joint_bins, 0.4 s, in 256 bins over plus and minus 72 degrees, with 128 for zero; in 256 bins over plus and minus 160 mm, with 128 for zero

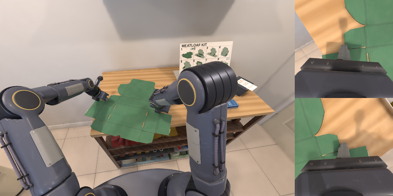R joints -42 39 -33 111 -39 29 81, 495 -166 15, 35 -24 -91, -57 -82 0, 0. L joints 8 45 9 78 -17 37 -30, 642 197 17, 36 -24 -90, -57 -82 0, 0. Torso joints 471. Base. Head -8 47. Camera 51 -10 624, 67 -10 -73, -14 -99 0

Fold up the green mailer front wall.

130 127 128 128 128 127 126 0 133 110 128 159 128 114 128 0 128 128 128 128 128 128
